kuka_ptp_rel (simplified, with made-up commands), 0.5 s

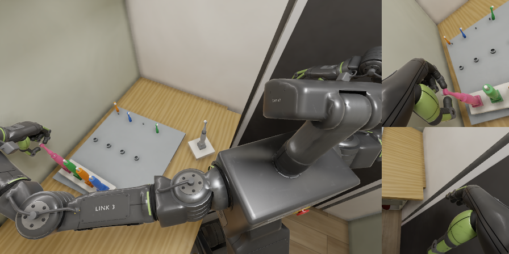R joints 69 105 -28 137 -70 79 -156, 286 -317 350, 0 0 -100, 96 29 0, 96, tips 15 -12 123, 21 106 124, 4 106 125, -13 107 122, -28 104 102. L joints 77 83 -61 49 112 -88 -67, 396 645 235, -1 0 -100, -83 56 1, 9, tips 17 -26 106, 19 -56 108, 6 -43 74, -10 -41 66, -21 -39 59. Torso joints 422. Base. Camera -83 285 848, 54 -22 -81, -31 -95 5

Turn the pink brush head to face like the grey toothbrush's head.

R: PTP_REL {A1 -0.22, A2 -0.09, A3 0.16, A4 0.00, A5 -0.09, A6 -0.01, A7 0.09}
L: PTP_REL {A1 -1.11, A2 13.59, A3 -7.23, A4 31.05, A5 -23.63, A6 23.95, A7 67.79}
L: GRIP(2.2)
L: SET_thumb({thumb_x -0.1, thumb_y -4.6, thumb_z 0.0})
L: SET_index({index_x 0.8, index_y 3.6, index_z 0.4})
L: SET_middle({middle_x 0.3, middle_y 0.3, middle_z 1.1})
L: SET_ring({ring_x 0.1, ring_y -0.1, ring_z 1.8})
